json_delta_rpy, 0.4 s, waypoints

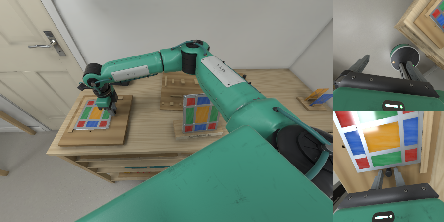R 593 14 44, 1 0 -100, 90 -44 0, 32. L 384 402 274, 0 0 -100, 0 -100 0, 110. Base. Head -28 52. Camera 121 -33 543, 54 -29 -79, -47 -88 0

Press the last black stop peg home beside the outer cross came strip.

{"right": {"position": {"x": -1.3, "y": -4.2, "z": 34.7}}, "left": {"position": {"x": -0.3, "y": 0.1, "z": 0.0}, "rotation": {"roll": 0.1, "pitch": -0.1, "yaw": 0.0}}}
